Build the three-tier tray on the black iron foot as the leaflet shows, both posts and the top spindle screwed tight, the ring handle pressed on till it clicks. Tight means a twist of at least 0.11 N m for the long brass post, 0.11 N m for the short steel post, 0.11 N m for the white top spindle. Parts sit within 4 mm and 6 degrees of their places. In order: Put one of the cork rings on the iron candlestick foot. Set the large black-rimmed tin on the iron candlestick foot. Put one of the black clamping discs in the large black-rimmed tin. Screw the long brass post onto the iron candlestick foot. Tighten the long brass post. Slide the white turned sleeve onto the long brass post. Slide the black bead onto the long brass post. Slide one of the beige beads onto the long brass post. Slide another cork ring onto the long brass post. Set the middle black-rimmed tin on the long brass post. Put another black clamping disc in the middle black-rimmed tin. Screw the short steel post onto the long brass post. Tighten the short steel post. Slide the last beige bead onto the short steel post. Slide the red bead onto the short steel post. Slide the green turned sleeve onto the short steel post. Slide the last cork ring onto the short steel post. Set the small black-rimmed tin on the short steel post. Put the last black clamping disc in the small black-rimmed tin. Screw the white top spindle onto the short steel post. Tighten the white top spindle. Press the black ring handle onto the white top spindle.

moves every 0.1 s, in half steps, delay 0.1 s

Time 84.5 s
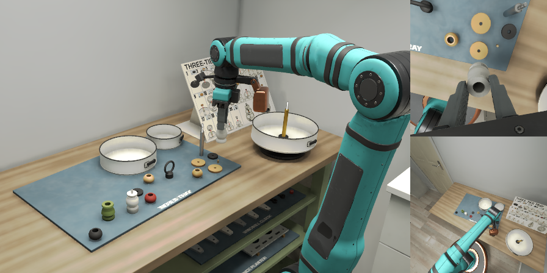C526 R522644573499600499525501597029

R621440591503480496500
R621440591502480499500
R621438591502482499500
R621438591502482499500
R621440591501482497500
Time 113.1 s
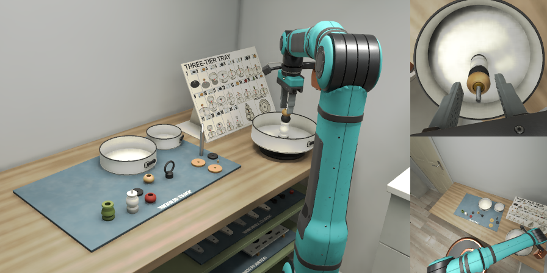C526 R577647618500600500474500597045

R474402478
R458436466
R443478454
R423518440500500500513
R407548428
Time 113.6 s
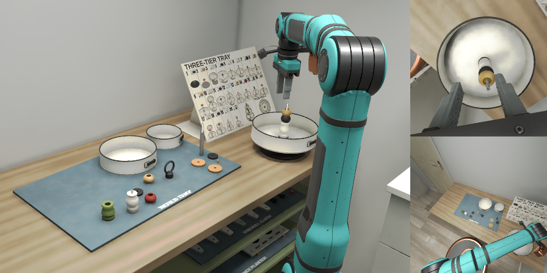C526 R571634613500600500474500597045

R396566420
R392576416
R389580415
R389582415
R388582413
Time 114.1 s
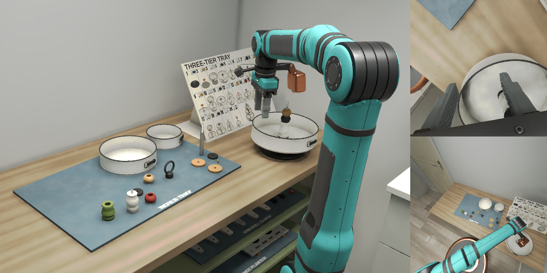C526 R551646598501600500474500597058

R388582413
R389582415
R391582414
R395580418
R406572424
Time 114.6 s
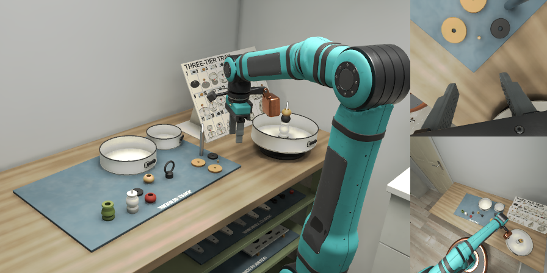C526 R530662583501600500474500597058

R419560437
R440544453
R460530469
R479516482
hold
